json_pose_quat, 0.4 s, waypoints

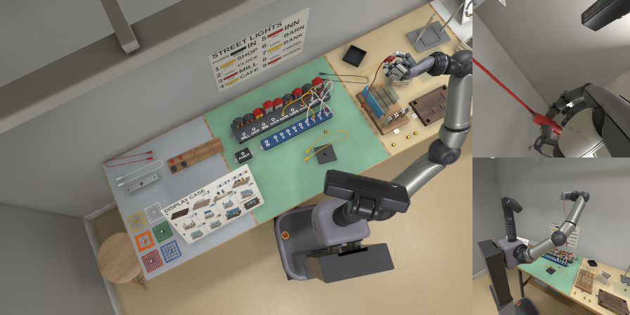R 432 -173 795, 74 67 7, -68 74 0, 1, tips 14 28 91, 17 46 92, 6 38 53, -8 36 47. Base. Camera -15 272 1687, 28 3 -96, -20 -98 -9
{"arm": {"position": [0.432, -0.173, 0.795], "rotation": [0.682, -0.248, 0.636, 0.265], "gripper": 0.001, "thumb": [0.014, 0.028, 0.091], "index": [0.017, 0.046, 0.092], "middle": [0.006, 0.038, 0.053], "ring": [-0.008, 0.036, 0.047]}, "base": [0.000, 0.000, 0.000]}

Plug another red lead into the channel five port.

{"arm": {"position": [0.411, -0.191, 0.721], "rotation": [0.636, -0.296, 0.652, 0.287], "thumb": [0.016, 0.039, 0.085], "index": [0.018, 0.037, 0.086]}}
